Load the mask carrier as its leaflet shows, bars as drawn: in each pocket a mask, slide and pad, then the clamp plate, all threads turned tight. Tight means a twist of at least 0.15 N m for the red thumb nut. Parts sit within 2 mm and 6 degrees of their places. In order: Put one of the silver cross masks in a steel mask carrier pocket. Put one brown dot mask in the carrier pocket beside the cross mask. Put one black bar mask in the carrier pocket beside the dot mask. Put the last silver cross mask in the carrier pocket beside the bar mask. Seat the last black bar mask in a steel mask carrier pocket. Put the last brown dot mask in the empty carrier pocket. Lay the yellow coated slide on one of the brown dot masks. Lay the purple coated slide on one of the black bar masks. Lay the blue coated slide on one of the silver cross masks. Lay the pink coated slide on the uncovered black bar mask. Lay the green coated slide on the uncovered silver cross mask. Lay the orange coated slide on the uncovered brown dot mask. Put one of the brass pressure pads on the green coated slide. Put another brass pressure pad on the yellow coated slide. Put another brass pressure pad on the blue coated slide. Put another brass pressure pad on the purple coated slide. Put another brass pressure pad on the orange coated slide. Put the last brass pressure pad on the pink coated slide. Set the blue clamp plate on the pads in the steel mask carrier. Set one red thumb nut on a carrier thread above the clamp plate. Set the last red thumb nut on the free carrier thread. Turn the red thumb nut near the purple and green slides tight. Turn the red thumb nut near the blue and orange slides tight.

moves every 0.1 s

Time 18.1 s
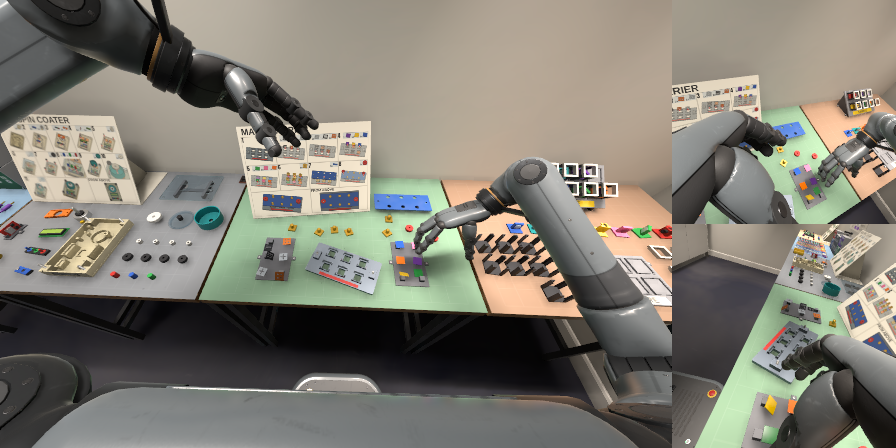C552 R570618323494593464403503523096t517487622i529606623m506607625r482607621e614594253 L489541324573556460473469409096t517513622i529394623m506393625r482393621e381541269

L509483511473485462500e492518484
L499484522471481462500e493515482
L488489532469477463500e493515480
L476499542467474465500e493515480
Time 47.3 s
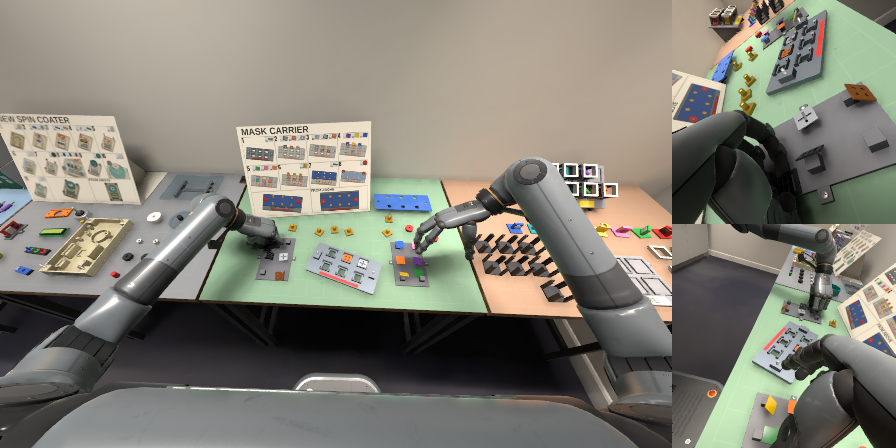C552 R570618323494593464403503523096t517487622i529606623m506607625r482607621e614594254 L449653348501600500402501479010t517474608i525439609m506456573r487460565e399601262

Lm500500497r500500497
Lm500500497r500500497
Lm500500497r500500497
hold
Lm500500497r500500497
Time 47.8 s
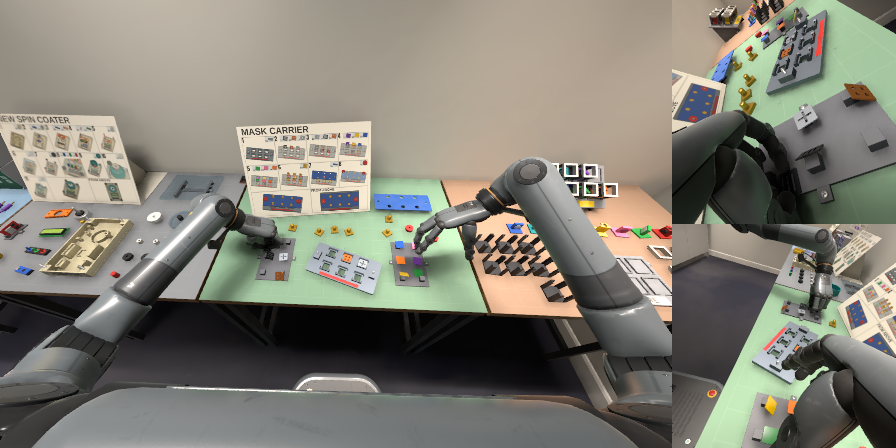C552 R570618323494593464403503523096t517487622i529606623m506607625r482607621e614594254 L449653348501600500402501479009t517473608i525439609m506456569r487460561e399601262

hold
hold
Lm500500497r500499498
hold
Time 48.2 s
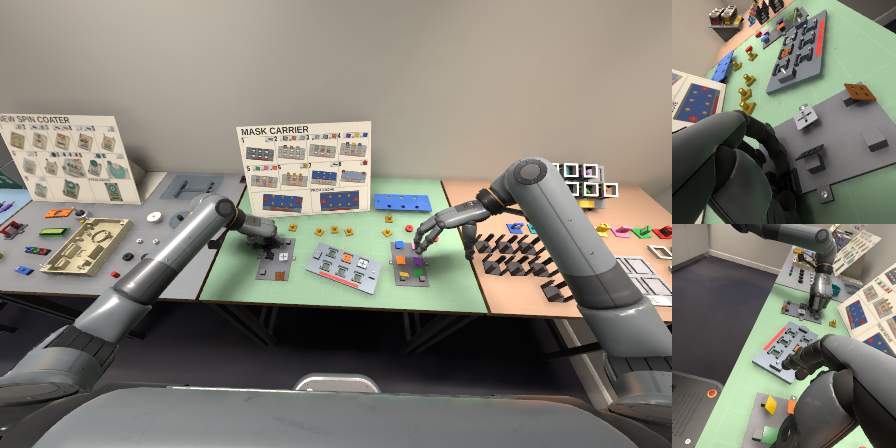C552 R570618323494593464403503523096t517487622i529606623m506607625r482607621e614594254 L449653348501600500402501479010t517473608i525439609m506456566r487459558e399601262

hold
L501494500m500499498r500499499
L502484500500501500500
L501470500500504500500
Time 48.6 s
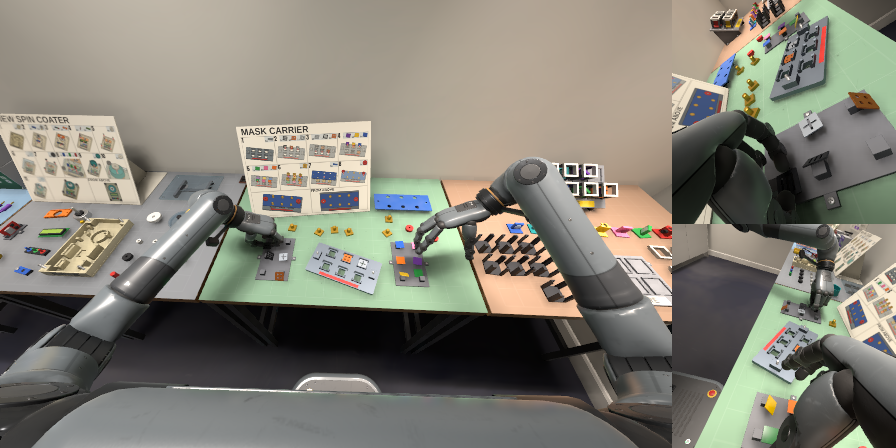C552 R570618323494593464403503523096t517487622i529606623m506607625r482607621e614594253 L450648348501600500402501480010t517473608i525438609m506455563r487458557e399600262

L501460498500506500500
L506459493500506500500
L515467488499507500500
L532481489499507500500
